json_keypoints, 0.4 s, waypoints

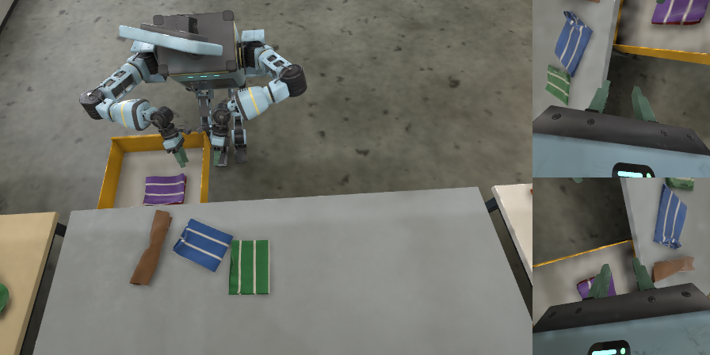R 575 -76 916, 55 23 -80, 83 -1 56, 39. L 574 67 915, 55 -24 -80, -83 0 -56, 39. Base. Camera 1214 315 2000, -45 -3 -89, 3 100 -5
{"right": {"points": [509.8, -103.4, 1012.7, 551.0, -75.3, 899.6, 600.0, -76.0, 932.7]}, "left": {"points": [508.5, 95.4, 1011.0, 549.7, 66.8, 898.0, 598.6, 67.0, 931.3]}, "base": [0.0, 0.0, 0.000]}

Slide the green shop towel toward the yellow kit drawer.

{"right": {"points": [510.1, -103.8, 1012.5, 551.2, -75.6, 899.4, 600.2, -76.3, 932.5]}, "left": {"points": [508.8, 95.1, 1010.8, 549.9, 66.5, 897.8, 598.9, 66.7, 931.1]}, "base": [4.8, 65.4, 0.000]}
